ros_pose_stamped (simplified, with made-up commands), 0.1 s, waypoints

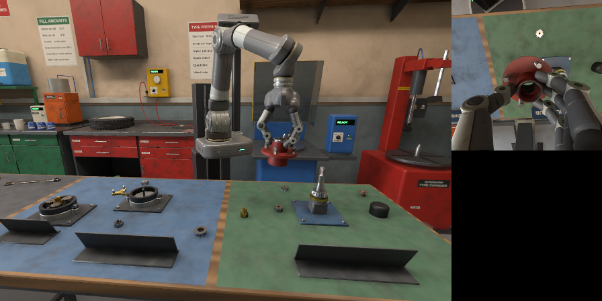R 540 57 1104, -1 -1 -100, 53 85 -1, 49, tips 0 -32 175, 30 24 177, 0 40 179, -30 24 177. Base. Camera 1141 -370 1261, -90 34 -26, 36 93 -1
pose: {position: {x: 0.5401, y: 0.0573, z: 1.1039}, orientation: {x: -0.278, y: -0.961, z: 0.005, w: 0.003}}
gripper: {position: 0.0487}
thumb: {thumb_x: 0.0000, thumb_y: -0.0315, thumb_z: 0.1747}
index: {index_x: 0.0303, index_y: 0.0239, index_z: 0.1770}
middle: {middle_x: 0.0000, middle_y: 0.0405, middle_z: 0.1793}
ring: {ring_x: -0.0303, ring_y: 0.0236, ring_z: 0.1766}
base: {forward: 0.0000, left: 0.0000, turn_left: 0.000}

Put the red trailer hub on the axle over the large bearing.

pose: {position: {x: 0.5750, y: 0.0924, z: 1.1287}, orientation: {x: -0.278, y: -0.960, z: 0.000, w: 0.000}}
gripper: {position: 0.0348}
thumb: {thumb_x: 0.0000, thumb_y: 0.0065, thumb_z: 0.1564}
index: {index_x: 0.0303, index_y: 0.0076, index_z: 0.1706}
middle: {middle_x: 0.0000, middle_y: 0.0100, middle_z: 0.1710}
ring: {ring_x: -0.0303, ring_y: 0.0087, ring_z: 0.1709}
base: {forward: 0.0009, left: 0.0000, turn_left: 0.000}
